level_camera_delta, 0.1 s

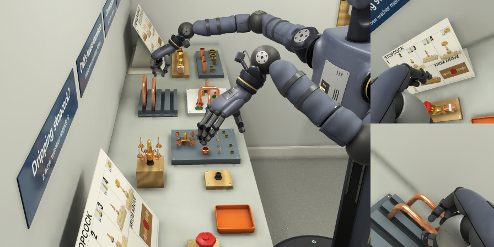R -119 781 1859, -11 99 -3, -97 -12 -20, 8, tips 16 30 125, 15 63 126, 6 43 74, -10 40 66, -21 39 60. L 92 604 1036, 0 100 0, 94 0 35, 96, tips 15 12 123, 21 -106 124, 4 -106 125, -13 -107 122, -28 -104 102. Camera 933, 0 49 87, 100 1 0

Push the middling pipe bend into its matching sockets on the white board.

R481500504500515500500t500500500i500500499m500500500r500500499l500500500 L500500500500500500500
